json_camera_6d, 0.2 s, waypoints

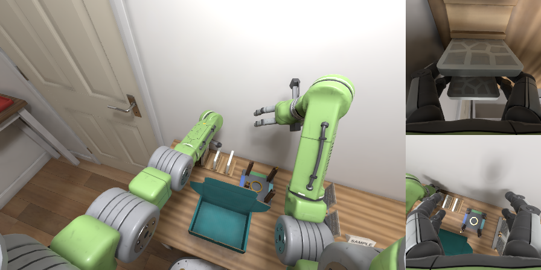R 249 -54 620, 0 8 100, 100 0 0, 118, tips 18 -67 146, 18 67 147, -18 67 147, -18 -67 147. L -29 80 934, -24 53 81, -35 73 -59, 70, tips 18 43 147, 18 -43 146, -18 -49 146, -18 50 146. Base. Head 0 52. Camera 1657, 0 -62 -78
{"right": {"position": [0.249, -0.054, 0.620], "rotation": [0.002, -0.997, 0.078, 1.000, 0.002, 0.003], "gripper": 0.118, "thumb": [0.018, -0.067, 0.146], "index": [0.018, 0.067, 0.147], "middle": [-0.018, 0.067, 0.147], "ring": [-0.018, -0.067, 0.147]}, "left": {"position": [-0.029, 0.080, 0.934], "rotation": [0.906, 0.424, -0.007, -0.348, 0.733, -0.585], "gripper": 0.070, "thumb": [0.018, 0.043, 0.147], "index": [0.018, -0.043, 0.146], "middle": [-0.018, -0.049, 0.146], "ring": [-0.018, 0.050, 0.146]}, "base": [0.000, 0.000, 0.000], "head": [0.001, 0.899]}

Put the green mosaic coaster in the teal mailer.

{"right": {"position": [0.250, -0.054, 0.621], "rotation": [0.002, -0.997, 0.078, 1.000, 0.002, 0.003], "gripper": 0.118, "thumb": [0.018, -0.068, 0.147], "index": [0.018, 0.067, 0.147], "middle": [-0.018, 0.067, 0.147], "ring": [-0.018, -0.067, 0.147]}, "left": {"position": [-0.028, 0.079, 0.934], "rotation": [0.906, 0.424, -0.007, -0.348, 0.733, -0.584], "gripper": 0.071, "thumb": [0.018, 0.043, 0.147], "index": [0.018, -0.043, 0.146], "middle": [-0.018, -0.035, 0.146], "ring": [-0.018, 0.032, 0.145]}, "base": [0.000, 0.000, 0.000], "head": [0.001, 0.899]}
